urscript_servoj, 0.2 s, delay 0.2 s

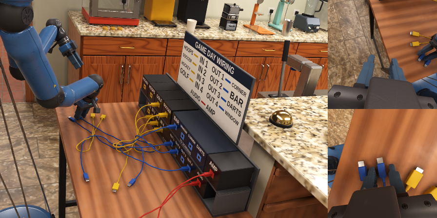R joints -48 22 65 22 -80 -74, 360 220 818, -20 34 -92, 87 50 0, 28. L joints 57 2 118 40 -112 -65, 383 440 992, 52 -29 -81, -46 -89 2, 34. Torso joints 738. Base. Camera 79 -1300 1662, 38 81 -44, 92 -36 14
servoj([-0.8393, 0.3817, 1.1304, 0.3852, -1.3962, -1.2954]) # right
rq_move(180) # right
servoj([0.9928, 0.0414, 2.0676, 0.6905, -1.9577, -1.1391]) # left
rq_move(163) # left
set_torso([0.738])
set_base([0.000, 0.000, 0.0000])

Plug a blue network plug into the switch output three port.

servoj([-0.8395, 0.3810, 1.1345, 0.3849, -1.3988, -1.2937]) # right
rq_move(255) # right
set_base([0.000, 0.000, 0.0003])
